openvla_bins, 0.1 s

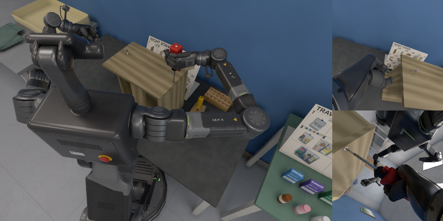R 8 -250 859, -71 -54 46, -70 61 -37, 0, tips 15 38 120, 20 54 123, 4 43 118, -11 46 119, -28 72 109. L -380 -389 1050, 72 64 28, -27 63 -73, 5, tips 15 -33 125, 16 -62 126, 7 -44 74, -9 -40 66, -22 -39 59. Base. Camera 1050, 0 -56 -83

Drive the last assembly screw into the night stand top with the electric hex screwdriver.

128 128 128 128 128 128 0 128 128 128 128 128 128 128 128 128 128 128 128 128 128 128 128 128 128 128 128 128 14 128 128 128 128 128 128 128 128 128 128 128 128 128 128 128 128 128 128
